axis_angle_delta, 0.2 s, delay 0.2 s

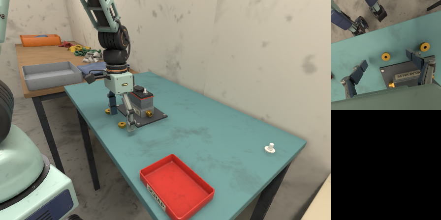R 373 43 878, 0 0 -100, 34 94 0, 127. Base. Camera -9 -376 1220, 75 46 -47, 54 -84 3

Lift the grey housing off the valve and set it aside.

position: 0.0 0.0 0.6; rotation: 0.17 -0.28 0.95 0.1; gripper: 12.8
base: 0.0 0.0 0.0
